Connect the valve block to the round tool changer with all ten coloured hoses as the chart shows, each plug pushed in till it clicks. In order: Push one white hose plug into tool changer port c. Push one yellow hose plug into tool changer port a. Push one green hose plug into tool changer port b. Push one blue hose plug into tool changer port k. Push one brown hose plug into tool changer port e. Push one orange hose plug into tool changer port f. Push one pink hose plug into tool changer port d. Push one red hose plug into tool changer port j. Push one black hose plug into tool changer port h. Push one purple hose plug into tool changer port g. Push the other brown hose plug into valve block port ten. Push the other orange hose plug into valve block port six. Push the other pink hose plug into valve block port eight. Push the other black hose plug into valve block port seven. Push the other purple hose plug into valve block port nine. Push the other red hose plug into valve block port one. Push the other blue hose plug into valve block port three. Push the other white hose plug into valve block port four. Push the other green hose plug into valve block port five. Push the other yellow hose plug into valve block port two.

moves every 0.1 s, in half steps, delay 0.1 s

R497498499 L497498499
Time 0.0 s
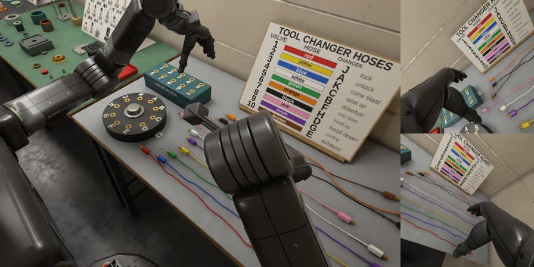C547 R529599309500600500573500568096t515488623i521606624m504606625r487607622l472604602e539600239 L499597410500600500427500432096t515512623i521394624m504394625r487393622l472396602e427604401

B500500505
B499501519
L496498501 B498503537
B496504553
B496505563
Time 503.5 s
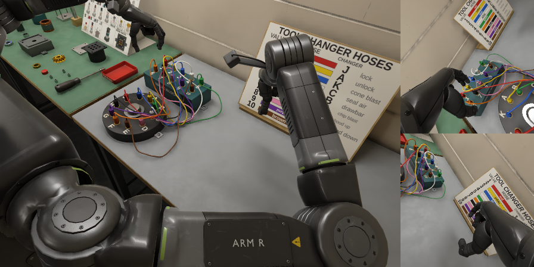C547 R541608377500600500519500598040t515509616i515585616m506544575r490540566l479539559e547589282 L456608452500600500405500468060t515491624i524416626m506416625r490460566l479461559e357571429

done
